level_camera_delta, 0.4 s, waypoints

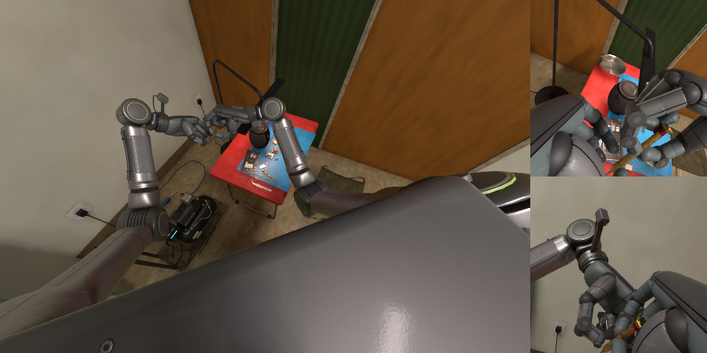R -194 483 473, -63 73 -26, -75 -49 44, 0, tips 21 44 127, 23 65 130, 8 54 74, -12 51 67, -26 50 60. L -200 506 465, 74 59 -31, -7 -38 -92, 10, tips 21 -36 128, 21 -76 130, 7 -52 88, -12 -49 78, -25 -47 71. Camera 804, 0 85 52, 100 0 0

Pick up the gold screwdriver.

R500500500t503508496i501491495m500499501r500500500l500500500 L495496502500500500501t500500500i500500500m500500500r500501501l500500500
